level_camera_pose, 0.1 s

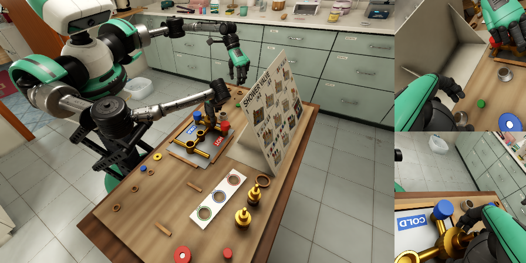R 14 527 627, 0 100 0, -15 0 99, 52, tips 15 13 125, 23 80 126, 6 79 126, -10 40 66, -21 39 59. L 144 460 816, 0 100 0, -42 0 91, 47, tips 15 -15 124, 23 -77 125, 6 -78 125, -10 -40 66, -21 -39 59. Base. Camera 604, -6 69 72, 100 8 0
R504632407500600500485500599052t500500500i500500500m500500500r500500500l500500500 L536615454500600500458500591047t500500500i500500500m500500500r500500500l500500500 B500500500

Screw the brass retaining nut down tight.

R504632407500600500511500599049t500503499i501499500m500496500
